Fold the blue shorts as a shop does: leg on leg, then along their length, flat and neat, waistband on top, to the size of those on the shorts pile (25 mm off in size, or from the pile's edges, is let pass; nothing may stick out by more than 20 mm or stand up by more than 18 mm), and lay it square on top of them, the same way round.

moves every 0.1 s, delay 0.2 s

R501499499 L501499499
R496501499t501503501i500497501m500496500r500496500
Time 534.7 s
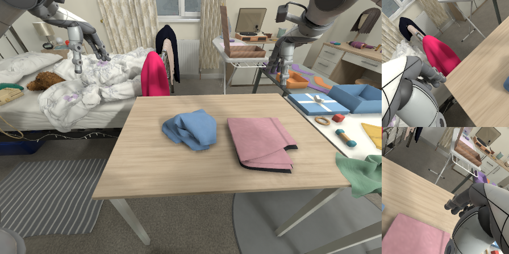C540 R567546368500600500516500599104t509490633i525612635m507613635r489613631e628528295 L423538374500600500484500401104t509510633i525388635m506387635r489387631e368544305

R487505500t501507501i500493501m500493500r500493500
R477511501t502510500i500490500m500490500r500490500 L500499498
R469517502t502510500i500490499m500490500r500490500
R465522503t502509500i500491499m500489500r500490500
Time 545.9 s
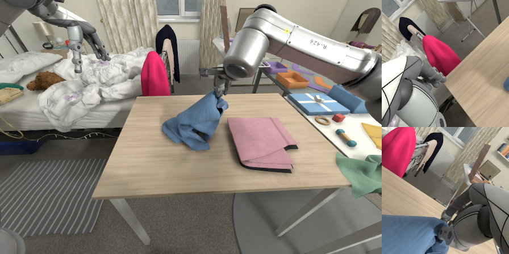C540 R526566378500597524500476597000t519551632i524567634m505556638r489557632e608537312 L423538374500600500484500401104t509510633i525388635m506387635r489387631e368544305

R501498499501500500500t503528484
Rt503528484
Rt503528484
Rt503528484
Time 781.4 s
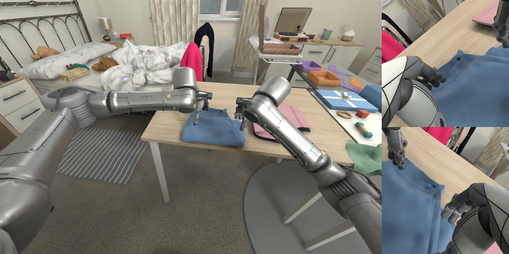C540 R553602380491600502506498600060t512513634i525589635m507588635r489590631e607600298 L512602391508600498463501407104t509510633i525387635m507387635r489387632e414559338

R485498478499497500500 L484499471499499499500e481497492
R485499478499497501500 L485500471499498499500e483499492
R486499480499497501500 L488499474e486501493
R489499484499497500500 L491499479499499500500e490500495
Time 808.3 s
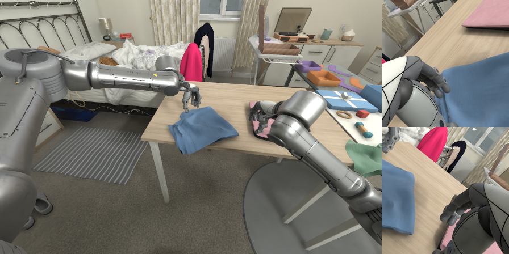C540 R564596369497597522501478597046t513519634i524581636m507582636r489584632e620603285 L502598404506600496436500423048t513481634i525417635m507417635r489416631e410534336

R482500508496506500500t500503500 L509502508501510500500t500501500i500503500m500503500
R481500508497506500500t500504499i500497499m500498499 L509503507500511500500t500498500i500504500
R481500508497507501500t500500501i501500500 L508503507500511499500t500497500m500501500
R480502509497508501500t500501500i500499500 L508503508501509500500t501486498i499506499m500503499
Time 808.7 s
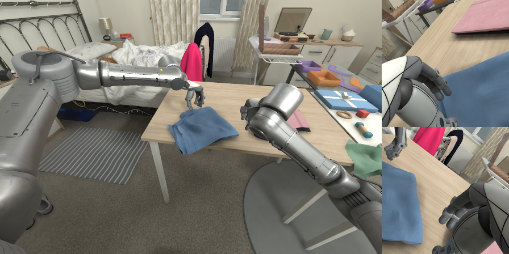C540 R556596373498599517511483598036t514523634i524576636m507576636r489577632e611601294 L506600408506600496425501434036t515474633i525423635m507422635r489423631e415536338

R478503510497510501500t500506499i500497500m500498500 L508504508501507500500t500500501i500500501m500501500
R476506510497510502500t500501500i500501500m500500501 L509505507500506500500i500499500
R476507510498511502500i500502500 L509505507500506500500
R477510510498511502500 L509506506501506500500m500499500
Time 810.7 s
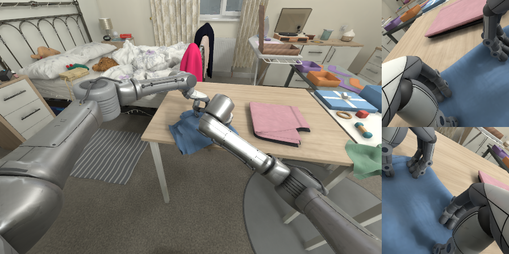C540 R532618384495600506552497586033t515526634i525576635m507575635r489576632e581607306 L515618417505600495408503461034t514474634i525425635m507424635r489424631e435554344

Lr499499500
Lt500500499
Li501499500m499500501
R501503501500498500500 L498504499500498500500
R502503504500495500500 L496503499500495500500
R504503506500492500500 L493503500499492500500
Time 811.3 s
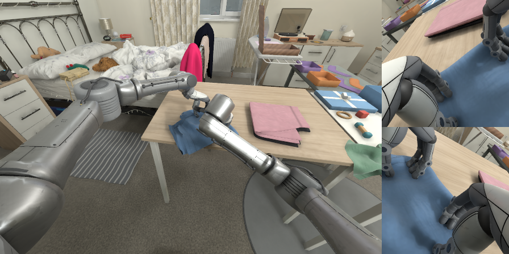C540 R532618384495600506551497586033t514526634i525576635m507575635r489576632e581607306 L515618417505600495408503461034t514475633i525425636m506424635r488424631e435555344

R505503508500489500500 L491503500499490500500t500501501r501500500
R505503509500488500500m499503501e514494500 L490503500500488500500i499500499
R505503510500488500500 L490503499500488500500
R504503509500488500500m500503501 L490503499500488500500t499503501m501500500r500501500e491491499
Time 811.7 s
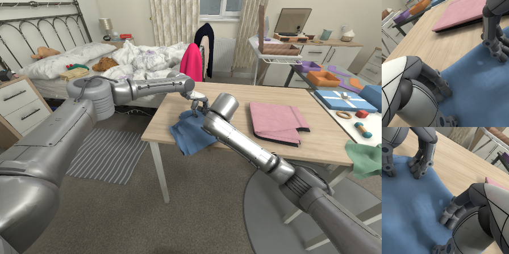C540 R533618387494600505540498592035t514524634i525575635m507574635r489576632e584606306 L512618417506600495413503450032t515472633i525424636m506424636r489423631e431553344

R504503509501488500500t501503499 L490504498499488500500t499504501
R503503509501489500500 L490503497499488501500
R503503509500489500500m500504501 L491503496500488501500t499505501m500501500
R503502508500488500500t501503500 L490504495500488500500t499505501i500500501
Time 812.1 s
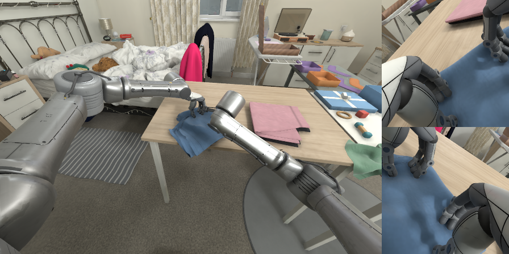C540 R535618391494600504524498597034t514524634i525575635m506575635r489576632e589603306 L509618417507600496423503436032t515472634i525424635m507424636r489424631e426548343

R502502507501488500500i500499500m500501501r500498500 L491503493500488500500t499505501
R502503506501488501500t500507499i500497499m500498500r500495500 L491503492499488500500t499506501i500501501m499501500
R502503506500488501500t501509498i500495499r500495500 L491504492499488500500
R501502505500488500500t500507499i500497500m500499500r500496500 L491504491500488500500
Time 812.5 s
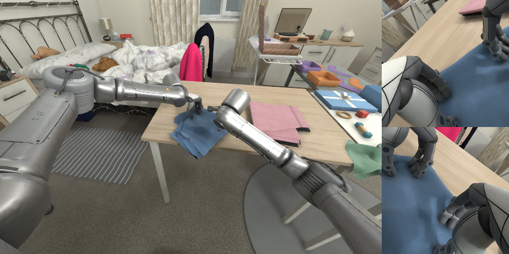C540 R535618394494600503508497600033t514525634i525575635m506574635r489575632e592601306 L506618415507600498435503424033t515473634i525424636m507424635r489424631e421545341

R500502505500488500500t500504500 L491504490500489500500t499506501m500501500
R500502504500488500500t500501501r500498500 L492504488499489500500
R500502503500488500500m500501501r500498500 L492504488499488500500i501500499
R499502503501488501500t500501500m500500501r500497500 L492504487499488500500t499506500m500501500e494502498
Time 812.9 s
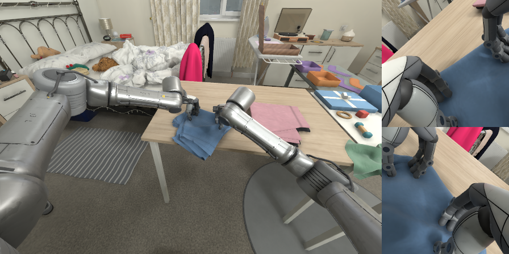C540 R535618396493600501491498600026t515529634i525571635m506571634r489570632e595599306 L502618412508600499449503414033t515474634i525424636m506424635r489424631e416546340

R499502502501489501500 L492504486500488500500e494504498
R499502501500489500500 L492504485500488501500
R498503501500488500500t500501500 L493504485499488500500
R497503501500488500500 L494504485499488500500
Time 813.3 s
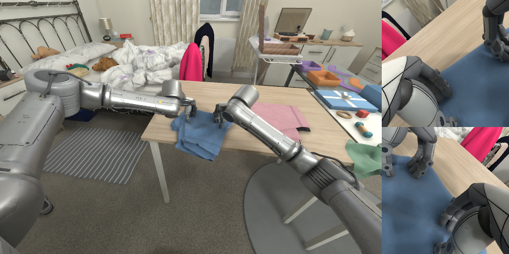C540 R535618397493600501475497597026t515529634i525571635m506571635r489567632e597597306 L499618407508600501464504407034t514474634i525425635m506424635r489424631e412547338

R498502501500488500500 L494503485499489500500
R498502501500490501500t500501500r500499500 L495503487499491500500i499500500
R498502500500493501500 L496504490499493500500t499505501r500499500
L498504494500496501500
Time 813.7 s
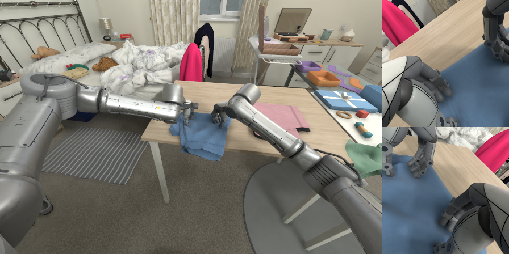C540 R534618398493600499459498591026t515528634i525571635m506570635r489567632e598594307 L497618402508600501479503402034t514475634i525424635m506424635r489424631e409548337

L499503496t500499500i500501500m500502500r500503500
Lt500493499i500504500m500503499r500506500
Lt500494499
Lt500496499r500504500
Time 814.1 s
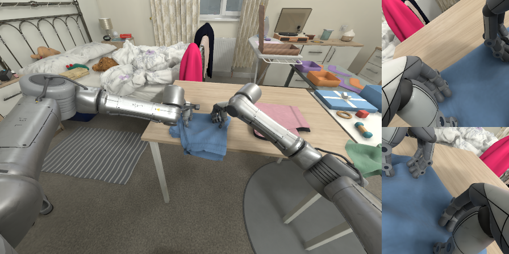C540 R533618398493600499455498589026t515528634i524571635m506570635r489566632e598594307 L496618400507600502484503401032t515473634i525425635m506425635r489425631e409548337

Lt500498500i500501500m500502500r500503500
Lt499500500
hold
Lr500501500
hold
Lt500501500i500499500
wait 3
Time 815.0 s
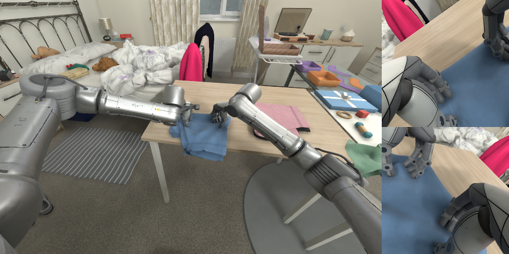C540 R533618398492600499455498589026t515528634i524571635m506570635r489566632e598594307 L496618400507600502484503401029t515472633i525426635m506427635r489431631e409548337

Lt500501501
hold
R499499500t499497501i500504502m501504502r500504501 L499500499t499504501i500497501m500497501r500497501
R499493499t497483502i501519503m501519503r500521503 L499494499t497518503i501483503m500483503r500482503
R500485497501500500500t495469501i500530502m500530503r500536501 L500486498t495533501i500467501m500470502r500463501
R501476494503502500500t495467498i500531499m500532500r500532500e506491501 L500476495502502499500t495534498i500467498m500466499r500462499e496486497
R502473488504505501500t496475495m500522498r500522498 L500472489504504499500t496526495m500477497
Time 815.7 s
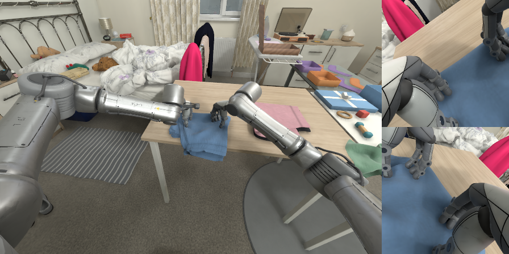C540 R533616397492600499455498589048t513518636i525584638m507582637r489580634e598593307 L496616400507600502484503401050t513482636i525415638m507416637r489420634e408548337

R502476479504506501500t498483495i500511497m500514497r500514497 L499475483505506500500t499510497m500489498r500490498
R502482473504506501500t499494498 L500482478505506500500t500502499
R503486472504507501500t500501501 L500486476504506499500
R502491470505507501500r500501500 L499491473504505499500
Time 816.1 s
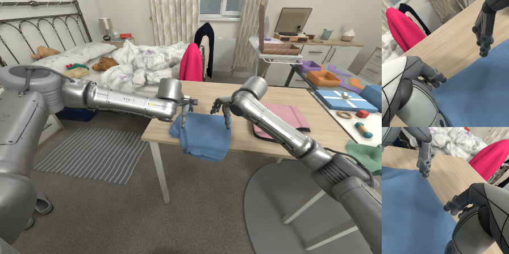C540 R534606392492600505461492592104t508486632i525609636m507611635r489611632e602592306 L496607395508599507478509403104t509511633i525388635m507387635r489388632e404542335

R501495468506506501500t500503501 L499495472506505500500
R500498467507506501500t500502501 L499498470507505499500e487505493
R499500467507505501500 L499500469507504499500
R499502467507505500500 L499501469507503499500
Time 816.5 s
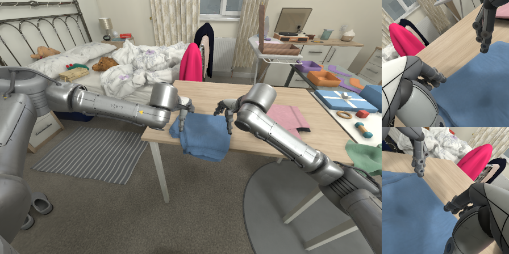C540 R535603380491598515471483594104t509489633i525608636m507613635r489613631e607597300 L496603384510598515471517406104t509510633i525388635m507387635r489387632e398542332

R498501467507505500500 L500501469507503499500
R498502467507505500500m500499500 L499502469507503498500
R497502467507505500500 L499502469507503498500e493514496
R496503469508506500500 L500502470508503498500e495514498
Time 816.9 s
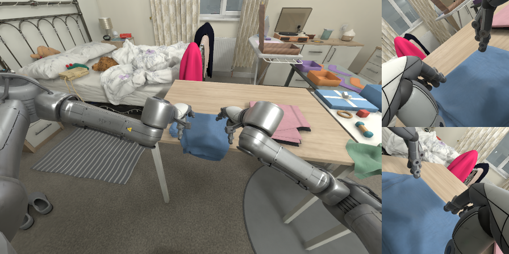C540 R534602366491596527479472594104t509490633i525608636m507613635r489613631e610605292 L496602372512596525467528410104t509510633i525388635m507387635r489387632e393545329

R495504471510506500500e497511489 L501503472510504499500e497518498
R495507476511505500500e496521482 L501506476511503498500e497524498
R496507483512503501500 L501507482511501496500
R496509486512502501500 L501509486511500495500
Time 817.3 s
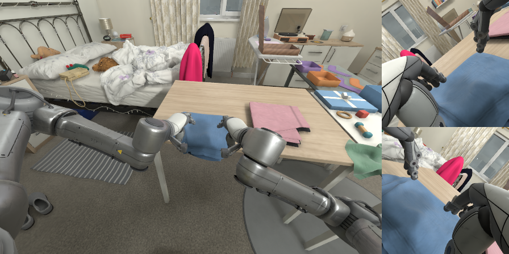C540 R533603355494591540487459590104t509490633i525608636m507612635r489613631e610613286 L496604361516591537463541416104t509510633i525388635m507387635r489387632e391552328

R496513488513501501500 L501513487511500495500
R496516490513501501500 L501516489512500495500
R497517491513501501500 L501517491512500495500
R498516493511501501500 L501517494511500495500e501528494
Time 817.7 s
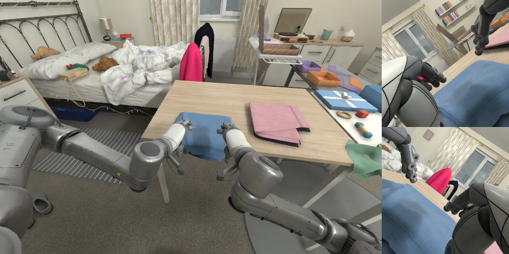C540 R531608350493582556490443582104t509490633i525608636m507612635r489613631e609623275 L496608356523583552467556424104t509510633i525388635m507387635r489387632e390565326

R499514496509501501500 L501514496508500496500e501519496
R499510498506500501500 L500509498505500498500
L500504499
hold
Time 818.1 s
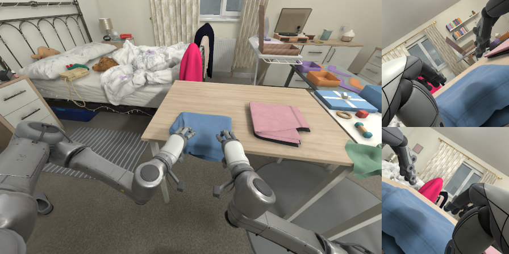C540 R531614348493573568493432573104t509490633i525608636m507612635r489613631e608630263 L497614354528573563471569433104t509510633i525388635m507387635r489387632e391577324

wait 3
R501499499 L501498499
hold
R501500499
hold
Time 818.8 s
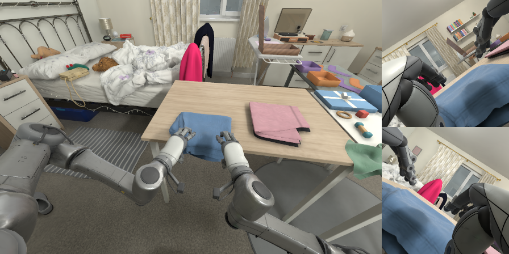C540 R530614349493572569493431572104t509490633i525608636m507612635r489613631e609631261 L497614354528572563471569434104t509510633i525388635m507387635r489387632e391578324

hold
R500495501497500500500 L500496501498500501500
R500491503494500500500 L500492503495500502500
R500487506490500499500 L500487506490500504500
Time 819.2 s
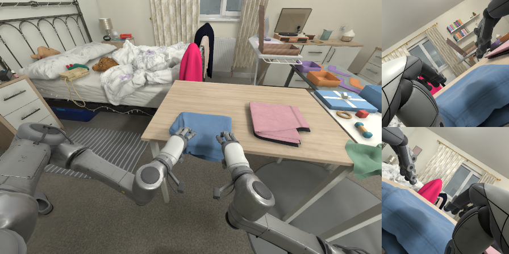C540 R531614348493572569493431572104t509490633i525608636m507612635r489613631e609631260 L497614354528572563471569434104t509510633i525388635m507387635r489387632e391578324

R500484508487501499500e495483536 L500484508488500505500
R500484509486501499500 L500484509487500505500
R499487510485500499500 L500487510486500505500e501465506
R500491512485500499500 L500491512486500505500e501467505
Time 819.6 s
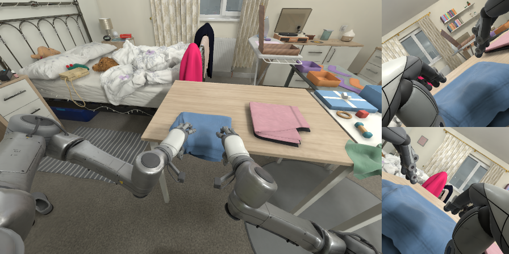C540 R531610351493581559493441580104t509490633i525608636m507612635r489613631e607627271 L497610356524581554468559426104t509510633i525388635m507387635r489387632e391570326

R501494514486501500500 L500494514487499505500e503470505
R501497517486501501500e495493516 L501497517487499504500e504473504
R501497519486501501500e491483523 L502498519486499504500
R502498521486501500500 L502498521486499504500
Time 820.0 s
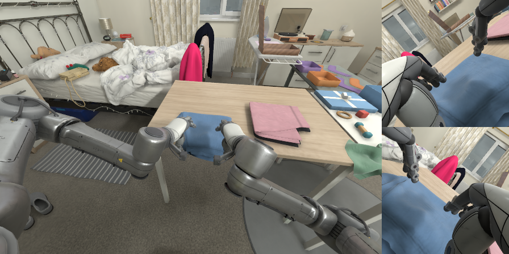C540 R531607355495592540493460591104t509490633i525608636m507612635r489613631e604619284 L496607361518591536465540416104t509510633i525388635m507387635r489387632e391557328

R502499523486501500500 L502499523486499504500
R502499523486501501500 L503498522486499504500
R502500520486501501500 L503500520486499504500
R501503516486501501500 L503503516487500504500
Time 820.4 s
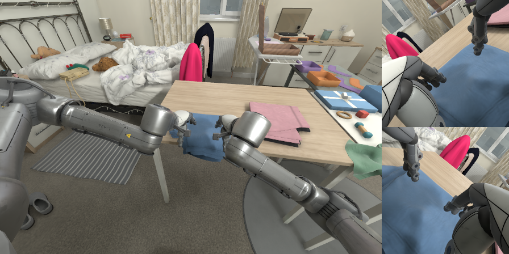C540 R531607364494598520494480598104t509490633i525608636m507612635r489613631e600613293 L497608369512598517464520409104t509510633i525388635m507387635r489387632e394546329

R501507513487500500500 L502507512487500504500
R501510509489500500500 L501510508490499504500e516491507
R501511505492500500500 L502511505493499503500
R500511501496500500500 L501511502496500502500
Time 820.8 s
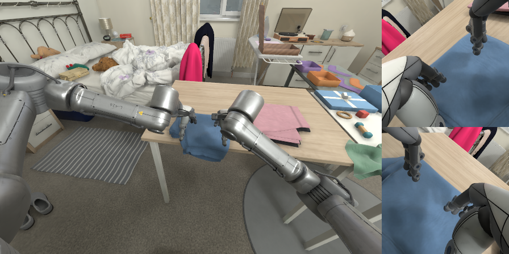C540 R531609370493600498495501600104t509490633i525608636m507612635r489613631e595607300 L498609376506600496464499407104t509510633i525388635m507387635r489387632e400540332

R500512500 L500512499
R500511499 L500511498
R500508499 L500508499
R501505499 L500505500m500501500
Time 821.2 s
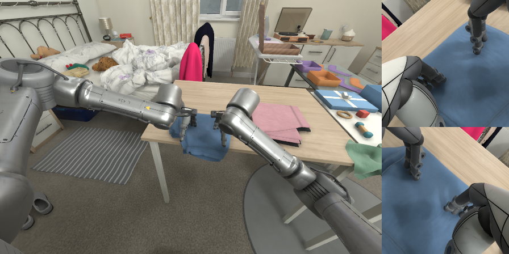C540 R531613371493599490495509599104t509490633i525608636m507612635r489613631e594607301 L498613377503599489464491407104t509510633i525388635m507387635r489387632e403539334

R501503499 L500504499
R501502502i500506498m500501501 L500503500
R501502506 L501502502
R502502509i500507498 L501502504
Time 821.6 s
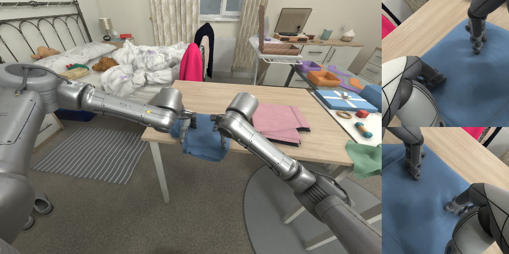C540 R532616372493599491495508600104t509490633i525608636m507612635r489613631e594608300 L498617377504599490464492407104t509510633i525388635m507387635r489387632e403541334

R503502511 L501502505
R503502511m499505500 L501502506i500499500
R503502511i500499500 L501502506m499497501
R502502510i500498501m499507500 L501502504r499499499
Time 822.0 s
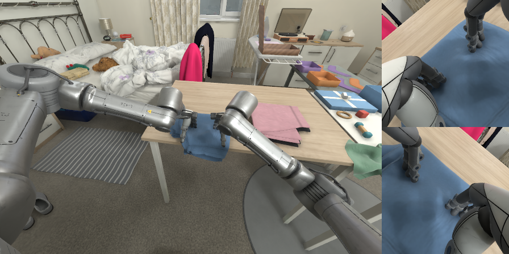C540 R532616375493599492495508600104t509490633i525614634m507609636r489613631e594607301 L498617379504599490464492407104t509510633i525388635m507390635r489387632e404542335

R502502508 L500502503m499496500
R502502504m499508499 L500502502m499495500
Rm499508499 Lm499494500
Lr501500501
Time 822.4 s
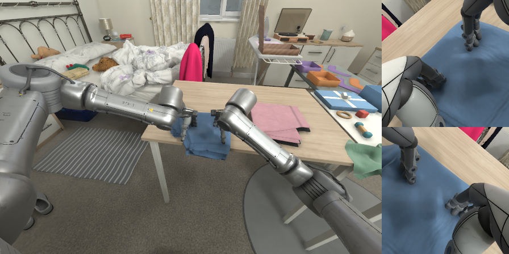C540 R533616379493599492494508600104t509490633i525614634m507610636r489613631e593605303 L499616381504599490464492407104t509510633i525388635m507390636r488387631e405542335

R501502500
Rm499506499 Lm499495499
Lr500501500
hold
Ri500499500
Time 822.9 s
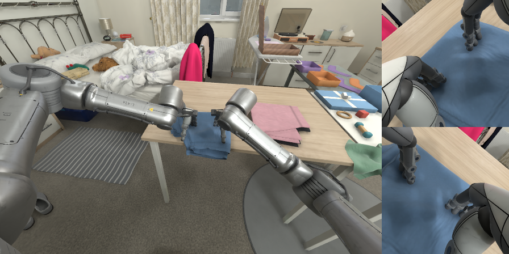C540 R533616380493599492495508600104t509490633i525613635m507613635r489613631e593605303 L499616382504599490464492407104t509510633i525388635m507388636r489386632e405542335

Rm499504500
Rm499503500
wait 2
Rm499503500
Li500498499
Rm499502500 Lm499497500
hold
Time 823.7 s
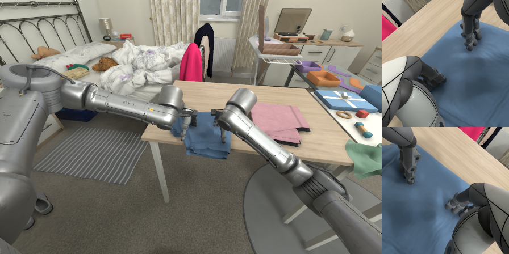C540 R533616380493599492495508600104t509490633i525613634m506614635r489613631e593605303 L499616381504599490464492407104t509510633i525388635m506387635r489387631e405542335

hold
R501496499 L500496499i500496498
R501489498m499502500 L500489498500500500500i500495498
R501481493503500500500m500501500 L501481494503500499500
R501476486508500500500m500499500 L501477488507500498500i500497499m500501500
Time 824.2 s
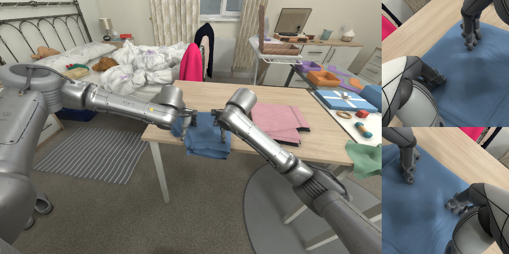C540 R533616380493599492494508600104t509490633i525613634m506614635r489613631e593605303 L499616381504599490464492407104t509510633i525390636m506386635r489387631e405541335

R502479476511499500500m501498500e514504489 L501479480511501497500m501503500e488497494
R502485470513499499500 L501485475513501496500
R502492468514499499500 L500492473514501496500
R501497469515499499500m500499500 L500498472514501496500
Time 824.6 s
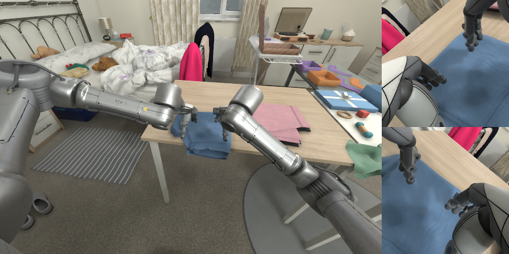C540 R533608375493600501494498600104t509490633i525612634m506614635r489613631e596605301 L499608377506600499464502407104t509510633i524390636m506386635r489387631e401539332

R501500468515499499500 L500500471514501496500
R501501467515499500500 L500501471515501496500
R502503469515499499500 L500502473515502496500e497527499
R502504472515499499500 L500504475515501496500
